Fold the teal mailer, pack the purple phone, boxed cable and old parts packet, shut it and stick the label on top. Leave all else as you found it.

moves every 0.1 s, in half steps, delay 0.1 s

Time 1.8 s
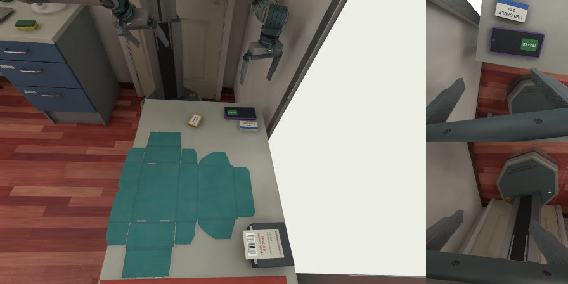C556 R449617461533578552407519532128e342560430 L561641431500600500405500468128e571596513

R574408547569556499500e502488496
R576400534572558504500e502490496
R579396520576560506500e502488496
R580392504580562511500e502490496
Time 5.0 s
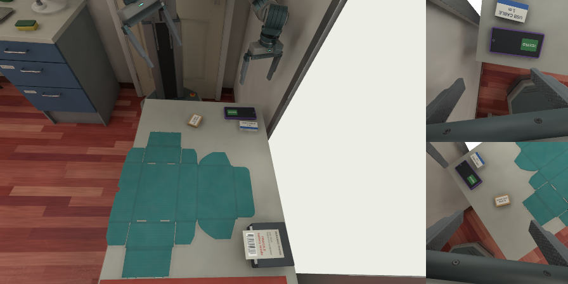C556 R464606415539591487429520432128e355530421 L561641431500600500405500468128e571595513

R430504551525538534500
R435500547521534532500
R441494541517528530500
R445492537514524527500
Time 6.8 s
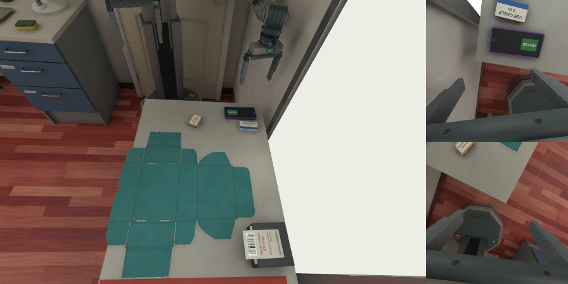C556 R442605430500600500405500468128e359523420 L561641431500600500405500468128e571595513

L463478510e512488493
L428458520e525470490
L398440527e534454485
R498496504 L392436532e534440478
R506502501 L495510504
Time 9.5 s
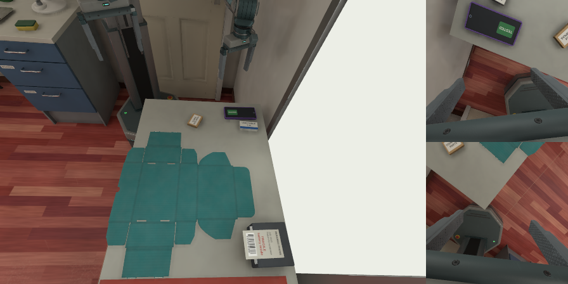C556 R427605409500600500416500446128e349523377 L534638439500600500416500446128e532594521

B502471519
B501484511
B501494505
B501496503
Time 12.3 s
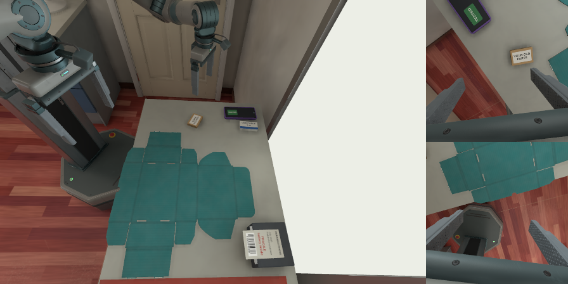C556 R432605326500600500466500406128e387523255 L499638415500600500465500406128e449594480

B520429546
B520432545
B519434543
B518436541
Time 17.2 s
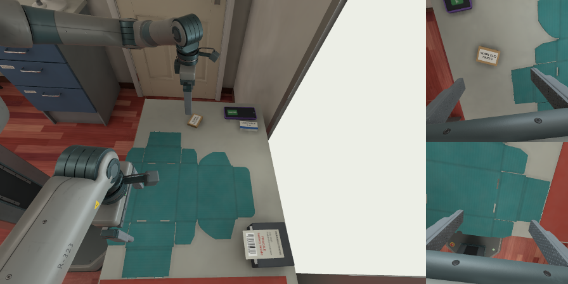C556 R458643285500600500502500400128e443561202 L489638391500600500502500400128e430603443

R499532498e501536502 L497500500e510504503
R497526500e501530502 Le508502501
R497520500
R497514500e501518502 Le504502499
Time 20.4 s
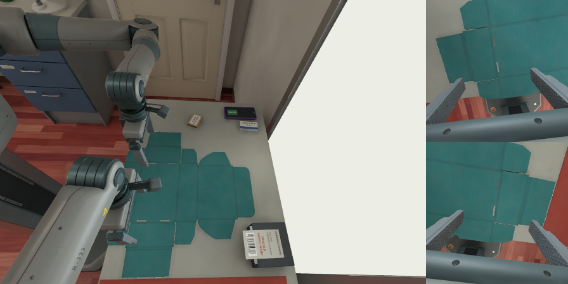C556 R458651285500600500502500400128e443570203 L456651341500600500502500400128e445597424

R520606503e512562516 L523606508e486542505
R512608503 L517608507500500497500e481558504
R506602501 L508604504e480562500
R500582500 L501584502e482556499
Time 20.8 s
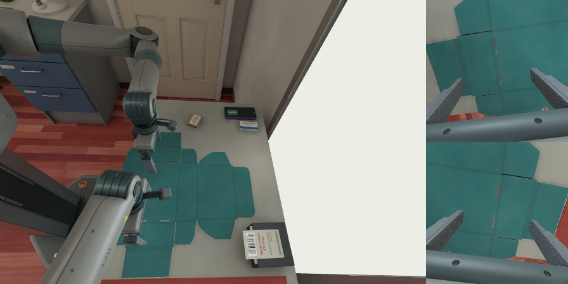C556 R462669285500600500502500400128e445580205 L460669342500600500503500400128e442606425

R500556503 L501558504
R503528515 L503528515
R508512531 L506512532
R511512546 L510510545
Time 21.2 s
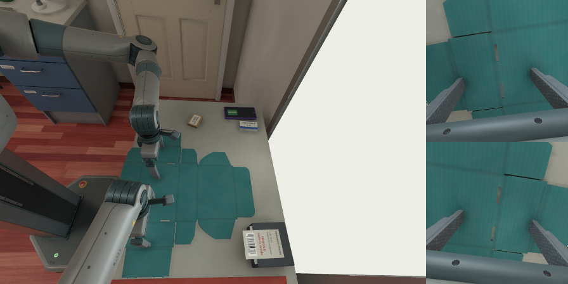C556 R462677286500600500502500400127e446584207 L461677343501600500502500400128e440610426

R513512552 L513510552
R512512541 L511510542
hold
hold
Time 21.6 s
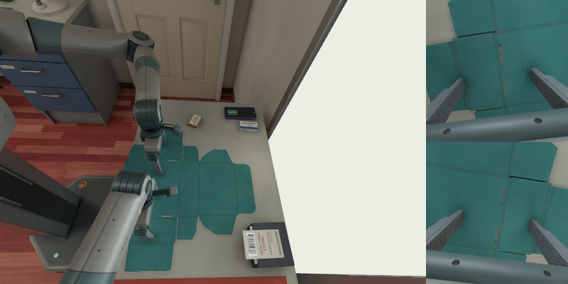C556 R464677292500600500502500400127e448585213 L462677349500600500502500400127e438609431

hold
hold
R503512525 L503508528
R505512541 L505508544
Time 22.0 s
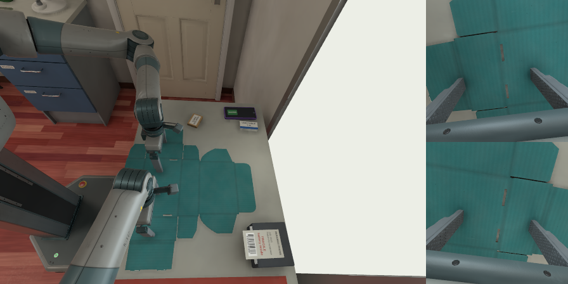C556 R464677293500600500502500400127e449585214 L462677349500600500502500400127e438609431

R503512542 L505510544
R501512529
hold
hold
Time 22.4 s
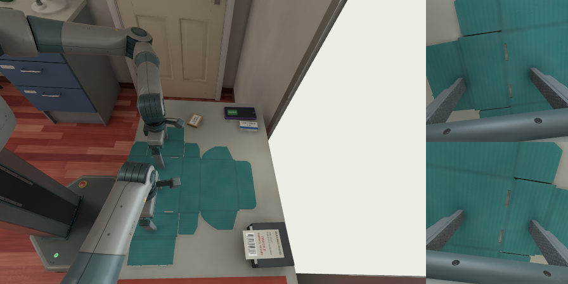C556 R465677298500600500502500400127e450586218 L463677355500600500503500400128e436608435

hold
R500470500 L498468511
R499434488e497456485 L499432523
R501422454e484444457 L502418553
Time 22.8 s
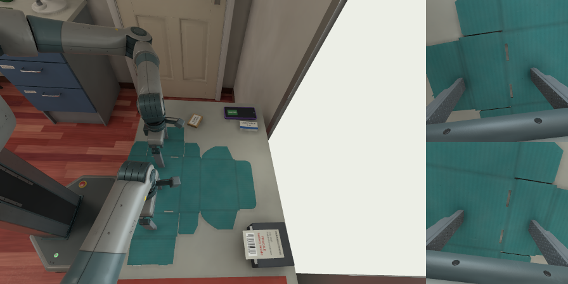C556 R465676298500600500502500400128e450584217 L463676356500600500503500400128e435607437

R500436416497500500468 L498434586502500499460
R500466384 L495466612503500500460e447462580
R503484372497500500460 L499486624506500501460e438466585
R506496369497500500471 L501498630506500501460
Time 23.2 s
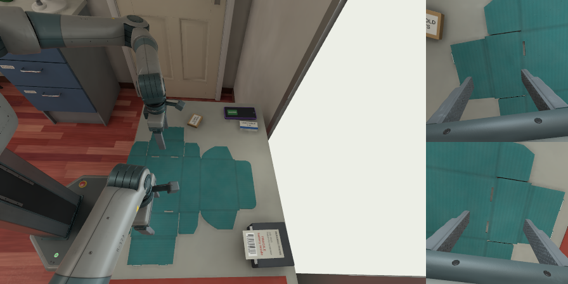C556 R466666281501600499502499400080e443577203 L464666373501600501503501400068e428599449

R506500369496500501460 L503510626506500501460
R506500369496502501470 L501540600503500500461
R504508376496502501467 L499570567502500499472
R504540400e451516446 L498574534
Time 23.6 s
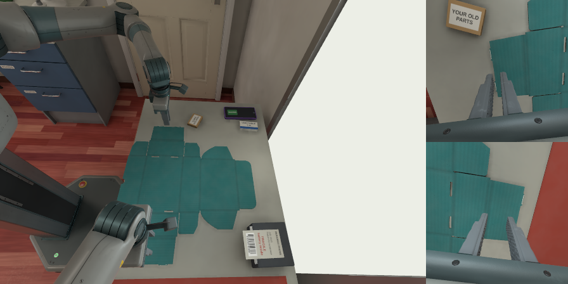C556 R467666262500600498502498400023e431577187 L464669389500600503502503400000e418599459

R502572432497500500492e473532473 L499556513502500499500
R500576466e493532493 L498530501
R497556490 L500514497
R500528510 L499502488
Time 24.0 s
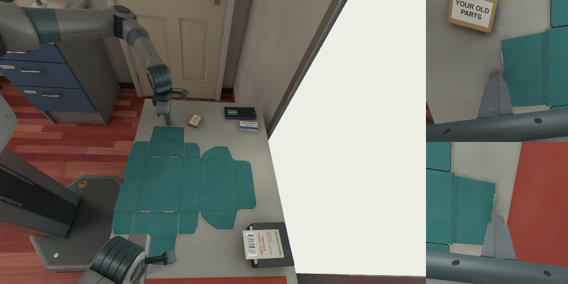C556 R467677251500600496502496400000e428581183 L464678392500600504502504400000e416602460

R498508521500500500500 L498502480
R499504523 L498502477
R499502518 L498500484
R499492513500500500500 L499490488500500500500
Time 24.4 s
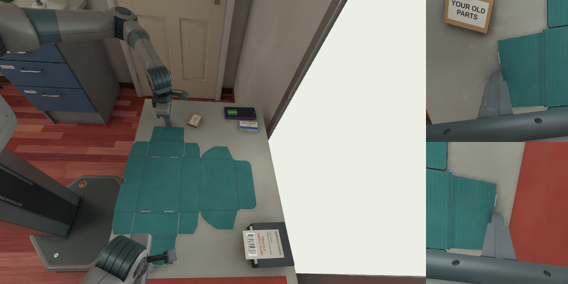C556 R467678252500600495502495400000e429582185 L464678391500600505503505400000e418602458

R499478513499500498500 L499476488503500500500
R499464516492500499500 L499460486507500500500
R499450518486500498500 L499450481514500499500
R497446527479498498500 L497446472523500501500
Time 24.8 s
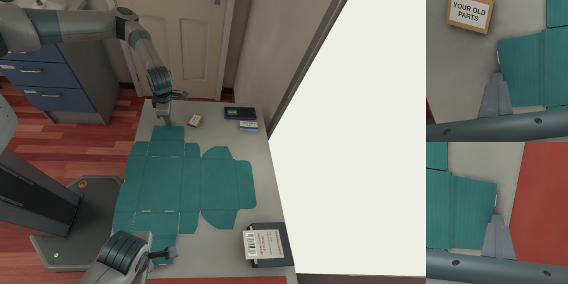C556 R467675253500600491501491400000e432579188 L465674390500600509503509400000e421600456

R499444536473498500500 L497446465528500502500e572472435
R497446547470500500500 L499446454530500500500e584454419
R498448551472500498500 L501448450527502500500e583432417
R498454531496500498500 L500454470504502499500e537426473
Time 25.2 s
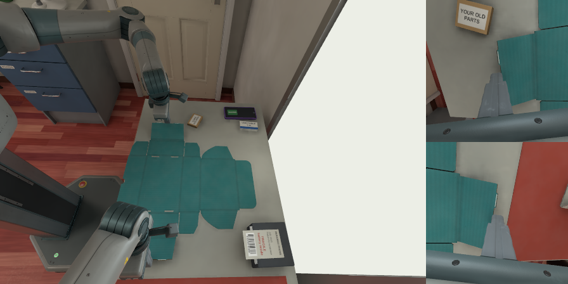C556 R467665257500596473502473404000e442573201 L464665386500596527503527404000e434593444

R503462508520500500500 L504462495480502500500
R530482503532500499500 L530480498469500498500
R559498524530500500500 L561498478469500498500
R585518545523500501500e516520523 L587518459477500499500
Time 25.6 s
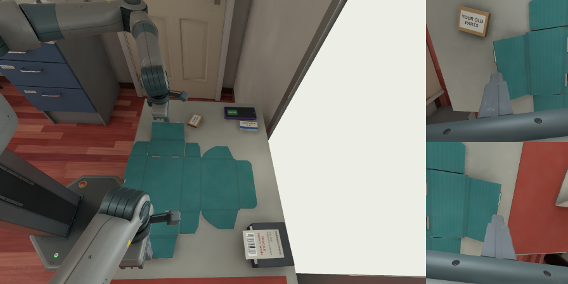C556 R470660260500598480502480402000e439572197 L467660384500598520502520402000e432587447

R599530554520500500500e531524542 L599530453480500500500
R600532556519500499500 L602530450482500499500
R590526553518500497500 L594526452483500497500e529532452
R560516538513500498500 L563516464488500497500
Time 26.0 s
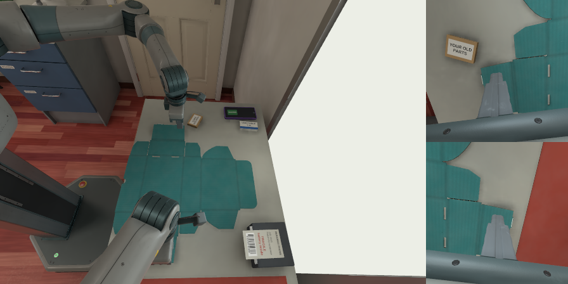C556 R486665268499600492502492400000e444577204 L484665376499600508502508400000e437591440

R530506520 L532508479
hold
hold
hold
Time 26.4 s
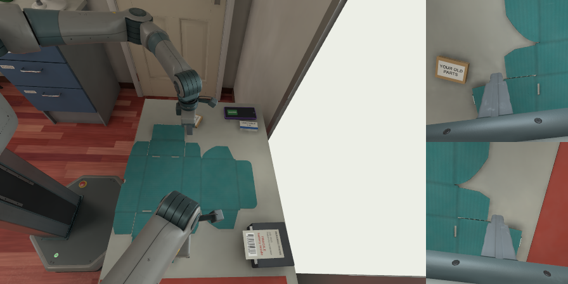C556 R492667272500600497502497400000e445578206 L490666372500600504502504400000e438593438

hold
R503536500 L501536502
R504568502 L501568502
R501578502 L501578502
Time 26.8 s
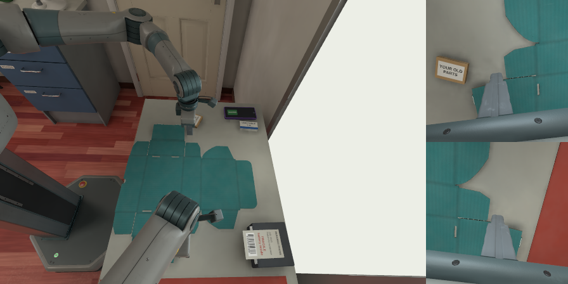C556 R492669272500600497502497400000e445581207 L490669372500600504503504400000e438596437

R501556504e507528517 L502556496
R497526517 L500526483
R496506528 L497506472
R497504530 L497502472
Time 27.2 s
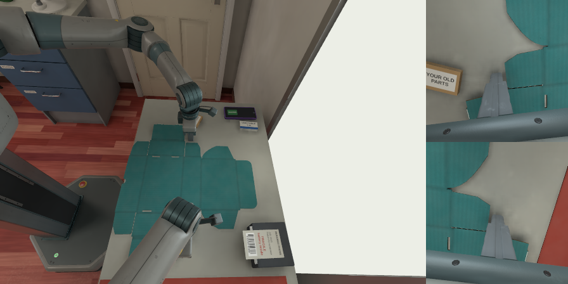C556 R493678273500600496502496400000e447584209 L491678371500600504503504400000e439600435

R498502521 L500500483
R497490517500498500500 L499488486500500500500
R499478518497498500500 L499476486500500500500
R497462520494500499500 L499460481506500501500
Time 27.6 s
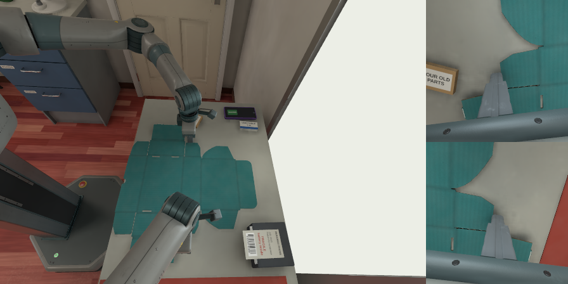C556 R493677274500600493502493400000e448583211 L491677370500600506503506400000e440599434

R498450524492500499500 L496450478510500500500
R496446528487500499500 L496448471513502501500
R495452534483498500500 L497452465516502501500e534466448
R495456538480498500500 L499458461518502501500
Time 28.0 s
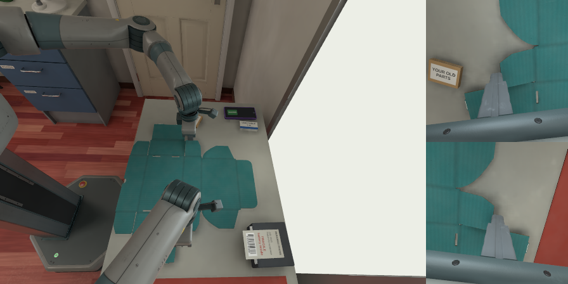C556 R493669277501599484502484401000e451578217 L491669368500599516503516401000e444594428

R495466538484500499500 L497466462517500500500
R496492515502500499500 L497492485500500500500
R498520487520500500500 L498518514480500500500
R497540462536498501500 L495540538464500499500
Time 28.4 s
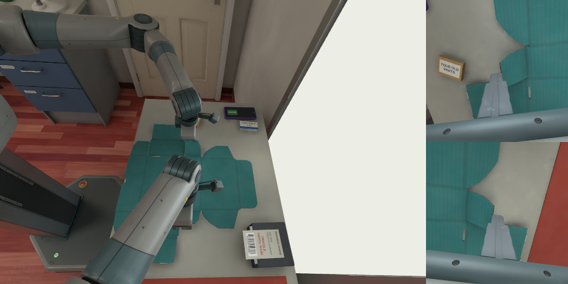C556 R493666279501598480501480402000e452576221 L491666366500598520503520402000e446591424

R498542457538498502500 L496542545462500498500
R498528467530500500500 L496528535472500498500
R498512480 L498510521484500499500
hold
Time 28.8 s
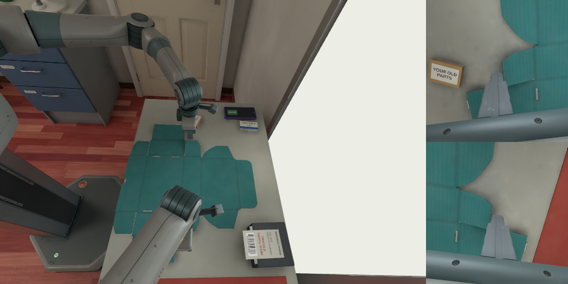C556 R493672273500600497502497400000e446582207 L490671371500600503503503400000e438596437

L498500501
hold
R499498498
hold
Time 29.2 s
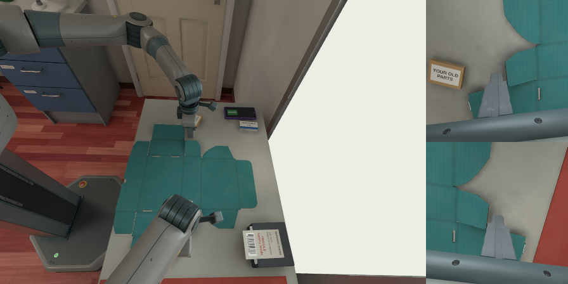C556 R493672273500600498502498400000e445582206 L491672372500600502503502400000e438596438

R497500500503500500500 L497500500497500500500
R499518506516500501500e491518487 L498518497484500499500
R499534513530500500500e478536469 L499534491470500500500
R500522520537500500500e471538460 L500522483463500500500
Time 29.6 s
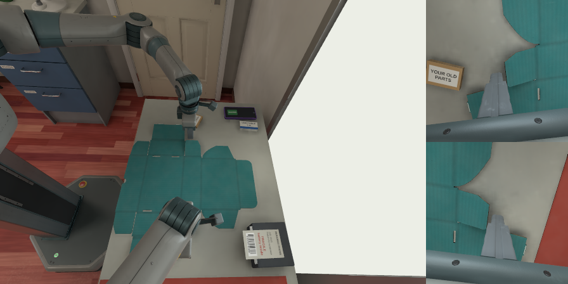C556 R493674274500600505502505400000e444584204 L490674371500600495503495400000e436598440

R497494530537500500500e472528461 L501492474462500498500
R498460541532500499500e486506478 L499460458469500498500
R496444555526500501500 L497446445474500499500
R496444580518500501500 L500444421482500499500
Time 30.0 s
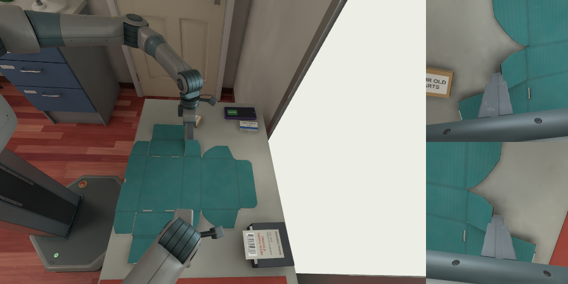C556 R493671279500597524502524403000e440586198 L491670366501597476503476403000e432601444

R496456600513500501500 L500458398487500499500e534494455
R496482607507500500500 L504480393493500500500
R495508605506500498500 L501506393494500499500
R493534589504500499500 L499532410
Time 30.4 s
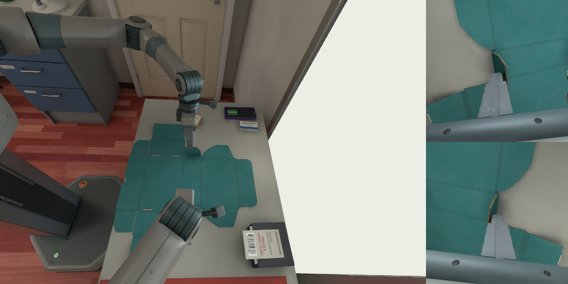C556 R493666296500596530502530404000e445586207 L491666349501596470503470405000e438601436

R496544570 L499544431
R497542547 L499544454
R495536531 L498536470
R496522515 L497522485
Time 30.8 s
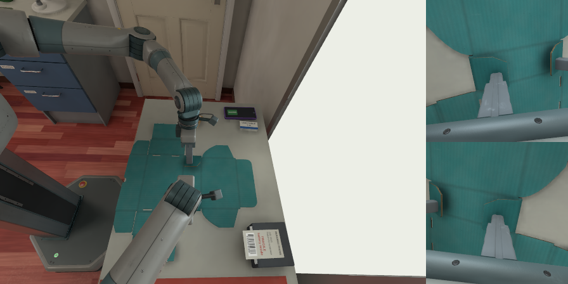C556 R492674305499595531502531405000e448591214 L491674340501595470503470405000e440606429

hold
hold
hold
hold
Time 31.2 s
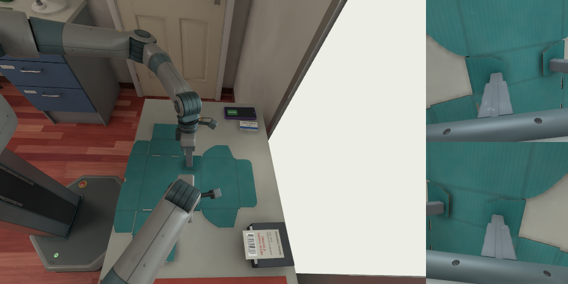C556 R492675306500595531502531405000e448592215 L491675339501595469503469405000e440607428

R498470467496500501500 L496470532503500500500
R496444434490500500500e489456464 L493442565508500501500
R485432402484500499500e480440445 L480432599516500501500
R467444393479500498500 L460444605523500501500
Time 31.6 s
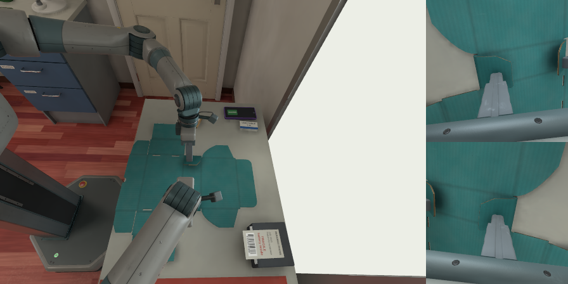C556 R492669298500596527502527404000e447586209 L491668347501596473503473404000e439602434

R435468407477500499500 L428468592523500501500e471462558
R405486428478500501500 L400486570523500501500e469474552
R382500447480500502500 L380500553521500502500e466486549
R375502455481500501500 L371504544518500501500e467490544
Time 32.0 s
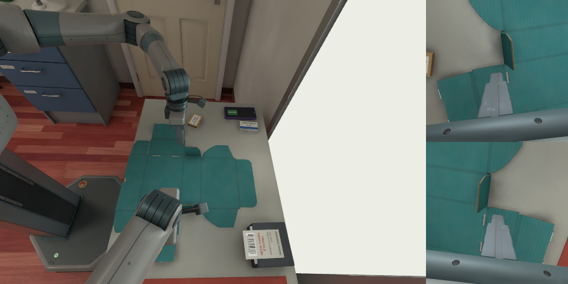C556 R478665284500599515502515401000e441580200 L477665361501599486503486401000e433597444

R371506455481500501500 L369506541518500501500e468498538
R371506455480500500500 L369506541518500501500e470498534
R369506456480500500500 L369506541520500503500
R376512459481500501500 L375512539520500503500
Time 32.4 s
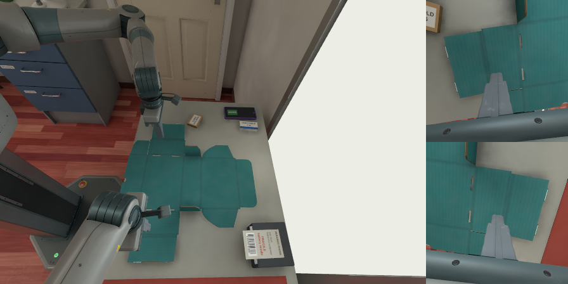C556 R454666276501600502502502400000e437578194 L452666369501600498503498400000e427596451

R399540467486500501500 L396542531514500502500
R429570477490498503500 L426570521511500502500
R460574489 L458574511
R482556499 L483554500
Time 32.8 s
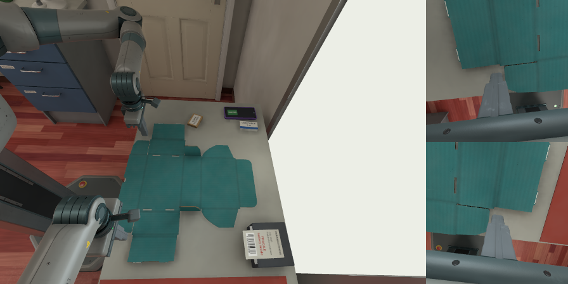C556 R443676272500600496502496400000e436584193 L441676372501600504503504400000e424601453

R493528515 L494526485
R496508528e521504529 L497508472
R497504530 L499502471
R498502524 L500500483
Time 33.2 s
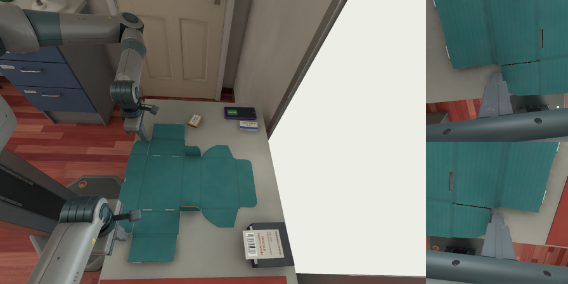C556 R443678274500600495502495400000e438586196 L440678370500600505503505400000e426604450

R499490518500500500500 L501488487
R497478520500500500500 L501476487500500500500
R498462521496500498500 L500460483504502499500
R498452524492500499500 L499452478509502499500e542470462
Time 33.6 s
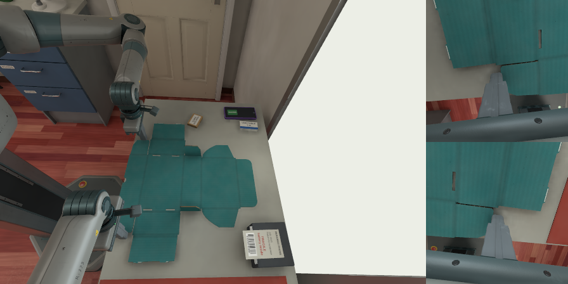C556 R443676275500600491502491400000e441584199 L441675370500600508503508400000e428603448

R497450530489500498500 L499450471513502501500e551472448
R498452534484500499500 L498452467516500501500e557472436
R498456538483500500500 L499456461518500501500e564466424
R499464536484500499500 L499466464516500501500e559452428
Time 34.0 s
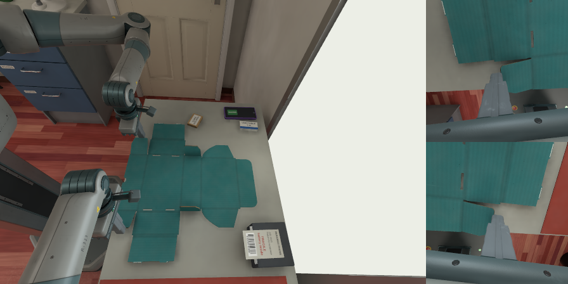C556 R442667278500598480502480402000e447578210 L441667367500598519503519402000e437597438

R499490513502500499500 L499492486499500498500e515470489
R499518486522500499500 L498518514479500498500e460492561
R502538462536500501500 L497538537464500499500e413520615
R501544457543500501500 L497546544459500498500e386538630
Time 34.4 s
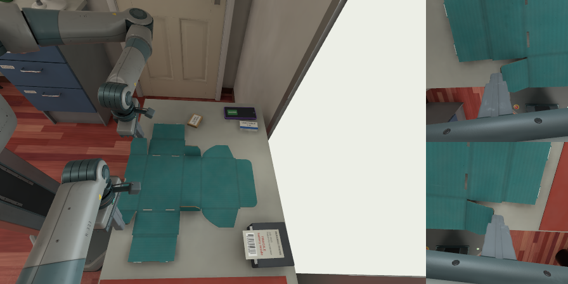C556 R443669276500599488502488401000e445579205 L441669368500599511503511401000e435594442

R500550470544500500500 L497550530456500497500
R497548490544500500500 L498548511454500499500
R497524512544500500500 L499524488456500497500
R499492526540500501500 L501492474460500497500
